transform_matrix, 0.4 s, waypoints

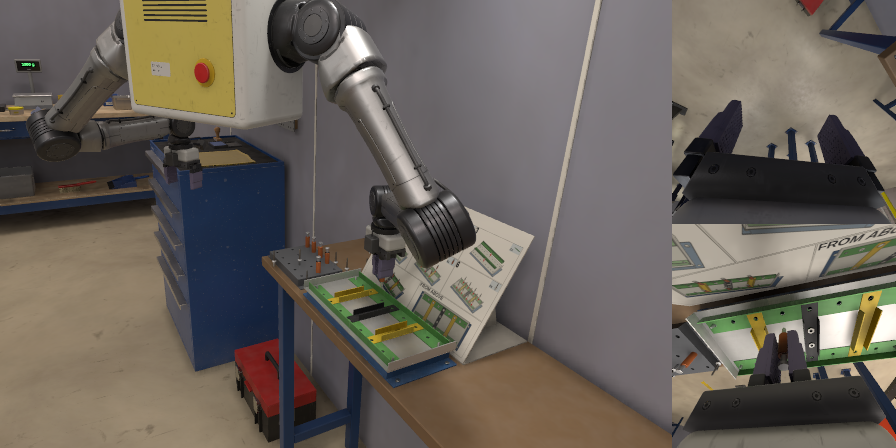R 242 -273 115, 0 0 -100, -50 -86 0, 12. L 265 411 210, 0 0 -100, 0 -100 0, 94. Base. Camera -724 -710 625, 81 48 -35, 52 -85 3
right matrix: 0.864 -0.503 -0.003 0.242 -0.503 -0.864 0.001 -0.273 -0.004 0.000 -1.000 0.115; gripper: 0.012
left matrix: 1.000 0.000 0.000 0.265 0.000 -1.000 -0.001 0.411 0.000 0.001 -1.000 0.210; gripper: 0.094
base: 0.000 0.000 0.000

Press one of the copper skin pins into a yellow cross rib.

right matrix: 0.864 -0.504 -0.004 0.195 -0.504 -0.864 0.000 -0.362 -0.003 0.002 -1.000 0.107; gripper: 0.000
left matrix: 1.000 0.000 0.000 0.264 0.000 -1.000 0.000 0.411 0.000 0.000 -1.000 0.211
